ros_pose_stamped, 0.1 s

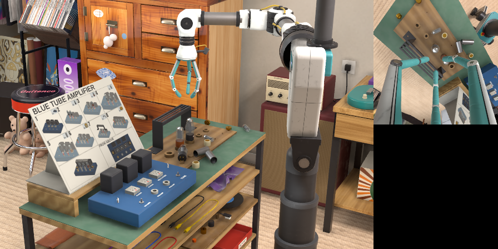R 435 -525 221, 0 0 -100, 6 100 0, 42, tips 0 -27 200, 24 14 200, -24 14 200. Base. Camera 148 1747 992, 12 -92 -37, -99 -13 1
pose: {position: {x: 0.4347, y: -0.5253, z: 0.2214}, orientation: {x: 0.031, y: 1.000, z: 0.001, w: 0.000}}
gripper: {position: 0.0422}
thumb: {thumb_x: 0.0000, thumb_y: -0.0275, thumb_z: 0.1997}
index: {index_x: 0.0239, index_y: 0.0136, index_z: 0.1998}
middle: {middle_x: -0.0239, middle_y: 0.0136, middle_z: 0.1998}
base: {forward: 0.0000, left: 0.0000, turn_left: 0.000}

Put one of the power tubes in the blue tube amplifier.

pose: {position: {x: 0.4206, y: -0.5357, z: 0.1759}, orientation: {x: 0.031, y: 1.000, z: 0.002, w: 0.000}}
gripper: {position: 0.0424}
thumb: {thumb_x: 0.0000, thumb_y: -0.0270, thumb_z: 0.1993}
index: {index_x: 0.0241, index_y: 0.0136, index_z: 0.1998}
middle: {middle_x: -0.0241, middle_y: 0.0136, middle_z: 0.1998}
base: {forward: 0.0000, left: -0.0001, turn_left: 0.000}
